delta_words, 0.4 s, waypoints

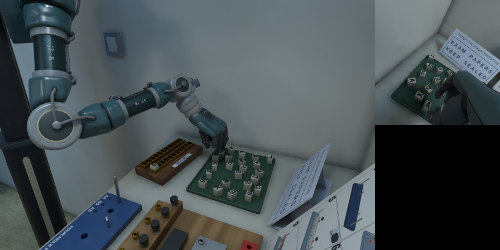R 77 376 662, 5 99 16, 92 1 -39, 15, tips 15 26 124, 15 68 125, 7 44 74, -10 40 66, -22 39 59. Base. Camera 439, -1 41 91, 100 2 0

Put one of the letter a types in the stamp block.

R right 7 down 21 away 3 ccw 1 open 1t500500500i500500500m500500500r500500500l501500500 B500500500
